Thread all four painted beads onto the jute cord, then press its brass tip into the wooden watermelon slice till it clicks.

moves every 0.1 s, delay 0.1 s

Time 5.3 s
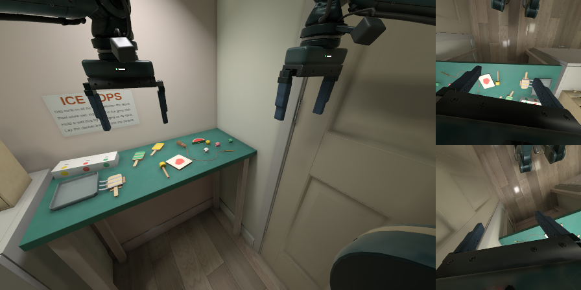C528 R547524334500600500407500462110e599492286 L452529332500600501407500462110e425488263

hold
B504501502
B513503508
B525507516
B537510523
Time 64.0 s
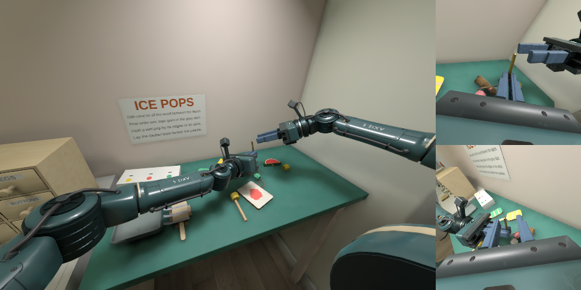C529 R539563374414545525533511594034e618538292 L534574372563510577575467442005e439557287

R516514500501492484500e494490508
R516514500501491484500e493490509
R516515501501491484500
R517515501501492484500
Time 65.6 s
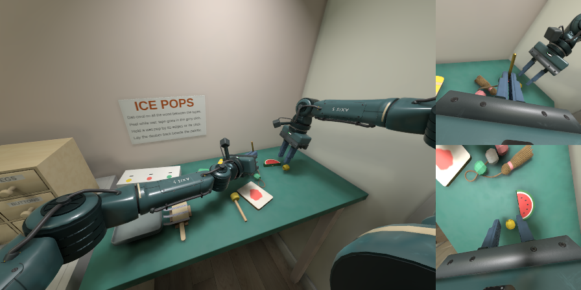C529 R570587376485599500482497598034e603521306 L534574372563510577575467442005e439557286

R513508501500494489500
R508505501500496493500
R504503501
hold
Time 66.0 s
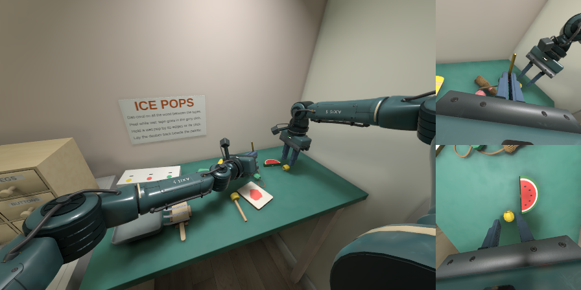C529 R575590376499600500474500596034e600519307 L534574372563510577575467442005e439557286

hold
hold
R500499500500500499500
hold
hold
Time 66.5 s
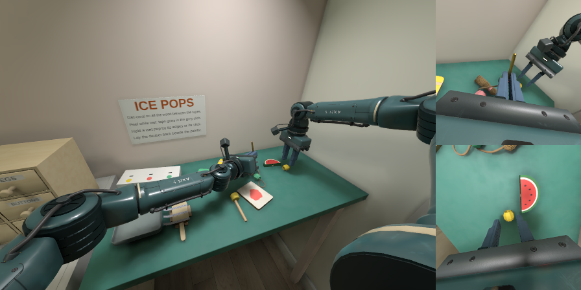C529 R575590376500600500474500596034e600519308 L534574372563510577575467442005e439557286

hold
R501506500
R501512500
R502518500e503510501
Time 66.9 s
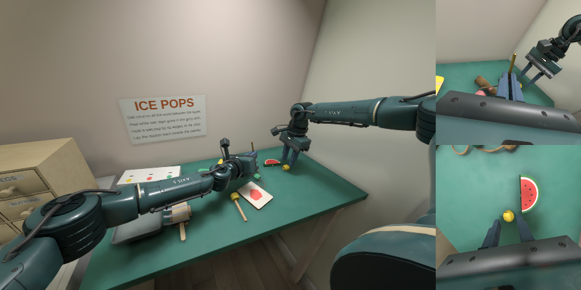C529 R575591376500600500474500596034e600519308 L534574372563510577575467442005e439557287

R501521500501500501500e503511502
R501518500
R500512500500500500500
R500506500
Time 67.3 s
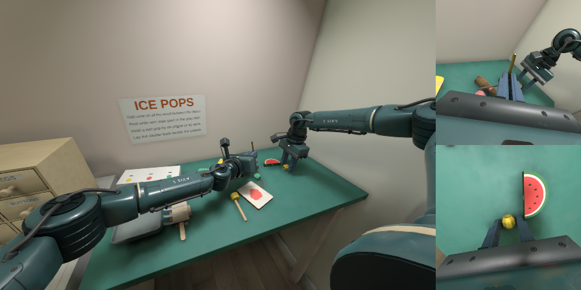C529 R575599376499600501474499596034e600522308 L534574372563510577575467442005e439557286

hold
hold
hold
R500500500500500500466
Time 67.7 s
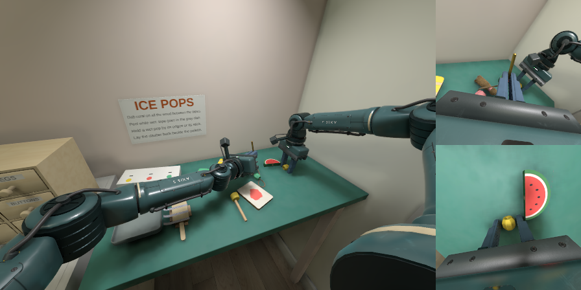C529 R575600376500600500474500596034e600522309 L534574372563510577575467442005e439557287

hold
hold
hold
hold
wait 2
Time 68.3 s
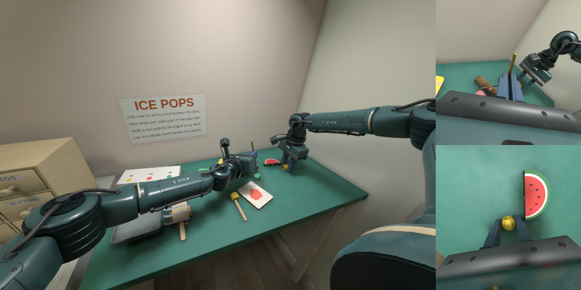C529 R575600376500600500474500596026e600522309 L534574372563510577575467442005e439557287

hold
R500497500
R499492500500500501500
R497484500500502504500
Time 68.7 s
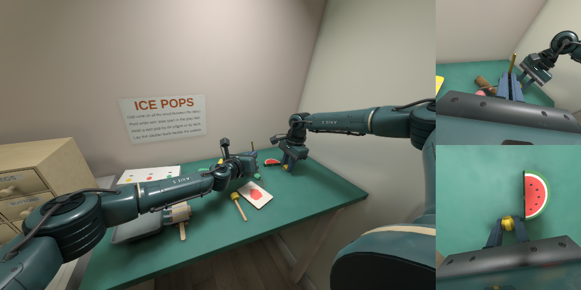C529 R575599376500600500474500596023e600522309 L534574372563510577575467442005e439557287

R494477500499505509500
R489475499499507513500
R483478499499508515500
R479481499499508516500
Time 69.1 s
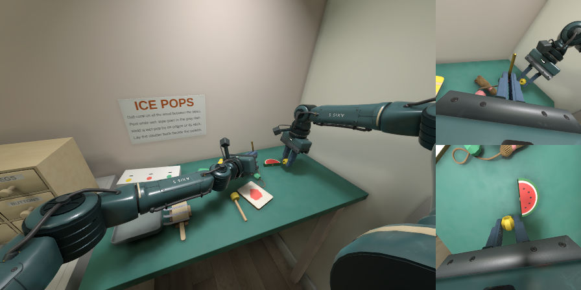C529 R573591376488599500480498598023e603522306 L534574372563510577575467442005e439557287

R478483499499509516500
R478483499499509516500
R479483499499508516500
R479483499499508516500
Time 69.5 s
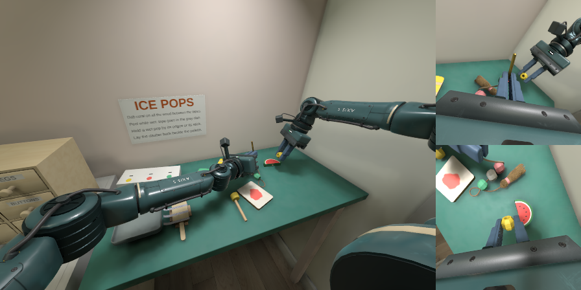C529 R563583376465594502494496600023e606523304 L534574372563510577575467442005e439557287

R479483499499509517500
R478482499499509517500
R479482499499508516500
R479482499499508516500
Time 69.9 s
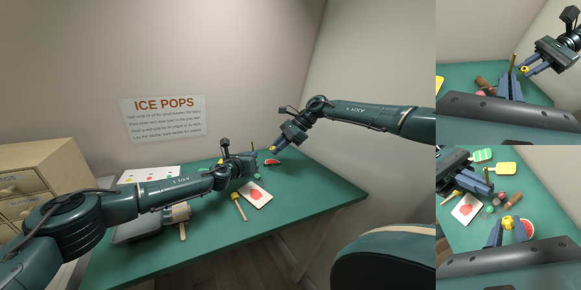C529 R554576376443582507508497600023e609526301 L534574372563510577575467442005e439557287

R479481500499509517500
R479481500499509516500
R480481500499508516500
R480481500499508517500
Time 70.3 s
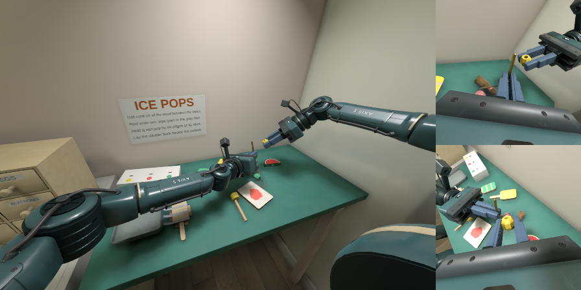C529 R545568376427567515521502598023e612530298 L534574372563510577575467442005e439557287

R480481500499509517500
R480482500499509516500
R481484500499509516500
R483490500499508515500
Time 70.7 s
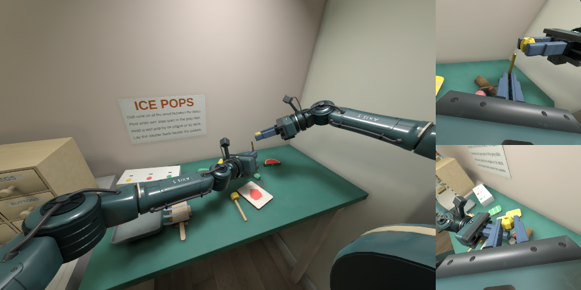C529 R536559376415547524533510594023e615534295 L534574372563510577575467442005e439557287

R487500501499507514500
R492507501500505510500
R496508500500503505500
R499504499500501502500
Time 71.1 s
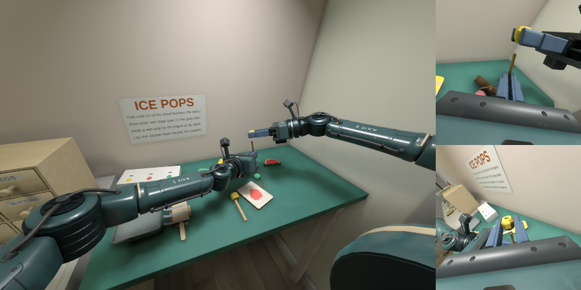C529 R530558376411530533539518590023e617538293 L534574372563510577575467442005e439557287

R500502500
hold
hold
hold
